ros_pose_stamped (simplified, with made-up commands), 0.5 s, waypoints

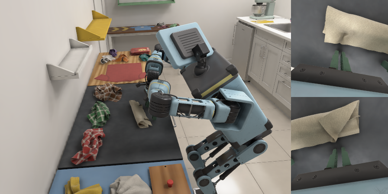R 446 -183 818, 21 3 -98, 19 -98 1, 14. L 415 -17 821, 21 3 -98, 19 -98 1, 9. Base. Camera 517 1195 1600, -4 -88 -46, -100 7 -4
right_pose: {position: {x: 0.4462, y: -0.1833, z: 0.8179}, orientation: {x: -0.989, y: -0.096, z: -0.109, w: 0.004}}
right_gripper: {position: 0.0141}
left_pose: {position: {x: 0.4152, y: -0.0167, z: 0.8210}, orientation: {x: -0.990, y: -0.095, z: -0.108, w: 0.007}}
left_gripper: {position: 0.0086}
base: {forward: 0.0000, left: 0.0000, turn_left: 0.000}

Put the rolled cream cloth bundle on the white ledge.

right_pose: {position: {x: 0.4444, y: -0.1832, z: 0.8321}, orientation: {x: -0.991, y: -0.095, z: -0.092, w: 0.003}}
left_pose: {position: {x: 0.4132, y: -0.0145, z: 0.8330}, orientation: {x: -0.990, y: -0.094, z: -0.104, w: 0.008}}
left_gripper: {position: 0.0176}
base: {forward: 0.0001, left: 0.0001, turn_left: 0.000}
